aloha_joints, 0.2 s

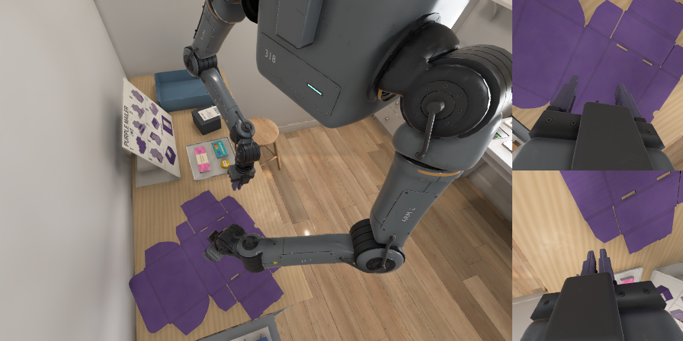R joints 9 39 -97 103 18 -68 3, 135 -143 77, 21 -7 -98, 95 -23 22, 10. L joints 4 19 -46 83 -31 -44 5, 342 22 85, 17 -36 -92, -95 -31 -5, 70. Torso joints 703. Base. Camera 423 295 930, -38 -44 -81, -80 60 6
[0.076, 0.325, -0.800, 1.441, -0.545, -0.760, 0.083, 0.74, 0.165, 0.683, -1.699, 1.800, 0.313, -1.180, 0.053, 0.11, 0.703, 0.000, 0.000, 0.000]

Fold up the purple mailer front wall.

[0.112, 0.329, -0.798, 1.376, -0.647, -0.669, 0.033, 0.74, 0.074, 0.564, -1.497, 1.733, 0.050, -1.208, 0.039, 0.11, 0.703, 0.000, 0.000, 0.000]
